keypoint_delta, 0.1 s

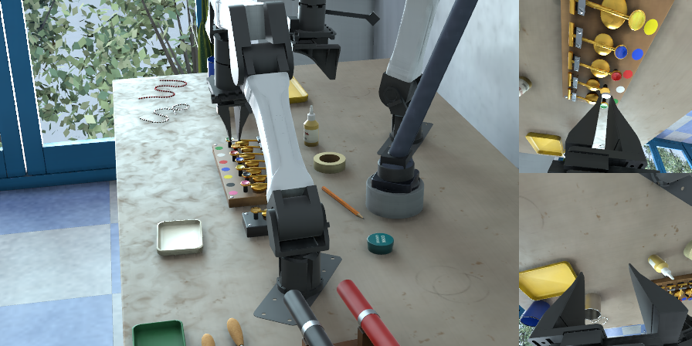R 133 590 1759, -6 100 -3, 17 -1 -98, 75. L -66 647 1540, -4 99 16, -97 0 -24, 14. Camera 705, -1 43 90, 100 3 0

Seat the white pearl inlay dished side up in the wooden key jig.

R500500500 L500500501504500502496500500
